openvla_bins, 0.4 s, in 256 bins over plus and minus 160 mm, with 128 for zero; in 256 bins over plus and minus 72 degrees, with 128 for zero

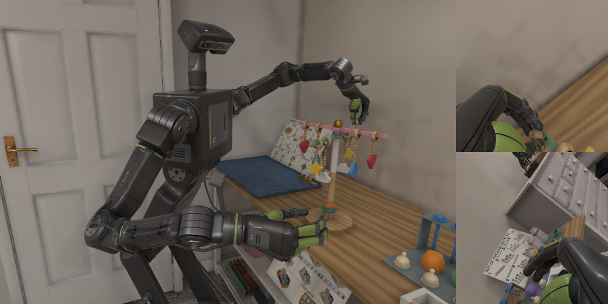R 164 130 594, 84 -14 53, 54 30 -78, 30, tips 15 24 125, 24 69 126, 6 69 125, -10 40 66, -22 39 59. L 507 -122 1193, -3 94 34, -92 10 -37, 8, tips 15 -36 124, 24 -58 125, 6 -60 126, -10 -43 56, -22 -42 51. Base. Camera 1383, 0 -96 -27

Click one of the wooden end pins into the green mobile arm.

128 128 128 128 128 128 81 128 128 128 128 128 128 128 128 128 128 128 128 128 128 128 128 128 128 128 128 128 0 127 134 131 128 125 129 128 125 129 128 128 128 128 128 128 128 128 128
